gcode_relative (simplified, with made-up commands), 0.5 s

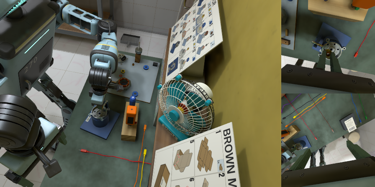R 498 -440 424, 0 -1 -100, -16 -99 0, 110. L 464 -87 147, -5 -1 -100, 18 -98 0, 14. Base. Camera 728 -528 943, -11 58 -81, 95 30 9

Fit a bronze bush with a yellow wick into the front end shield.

T2 G91 G1 X-0.8 Y-13.1 Z-17.5 A0.3 B0.6 C0.6 S11.7
